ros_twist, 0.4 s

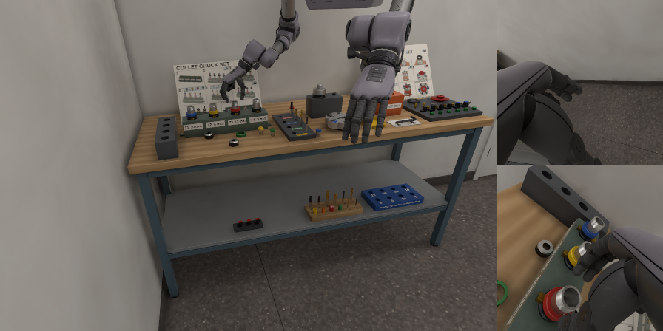R 208 -392 970, -3 -3 -100, 71 -70 0, 52, tips 14 10 125, 23 77 126, 5 78 126, -12 42 57, -28 39 52. L 569 255 1085, 0 0 -100, -100 0 0, 96, tips 15 12 123, 26 -105 124, 5 -106 125, -16 -106 122, -40 -102 103. Base. Camera 1230 416 1357, -70 -51 -49, -57 82 -5

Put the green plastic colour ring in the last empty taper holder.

right_twist: {linear: {x: 0.001, y: 0.001, z: 0.007}, angular: {x: 0.00, y: 0.00, z: 0.01}}
right_gripper: {position: 0.065}
right_thumb: {thumb_x: 0.002, thumb_y: -0.002, thumb_z: 0.000}
right_index: {index_x: 0.001, index_y: 0.011, index_z: 0.000}
right_middle: {middle_x: 0.000, middle_y: 0.010, middle_z: 0.000}
right_ring: {ring_x: 0.000, ring_y: -0.003, ring_z: 0.013}
right_little: {little_x: 0.001, little_y: -0.002, little_z: 0.011}
left_twist: {linear: {x: 0.000, y: 0.000, z: 0.000}, angular: {x: 0.00, y: 0.00, z: 0.00}}
left_gripper: {position: 0.096}
left_thumb: {thumb_x: 0.000, thumb_y: 0.000, thumb_z: 0.000}
left_index: {index_x: 0.000, index_y: 0.000, index_z: 0.000}
left_middle: {middle_x: 0.000, middle_y: 0.000, middle_z: 0.000}
left_ring: {ring_x: 0.000, ring_y: 0.000, ring_z: 0.000}
left_little: {little_x: 0.000, little_y: 0.000, little_z: 0.000}
cmd_vel: {linear: {x: 0.000, y: 0.000}, angular: {z: 0.000}}
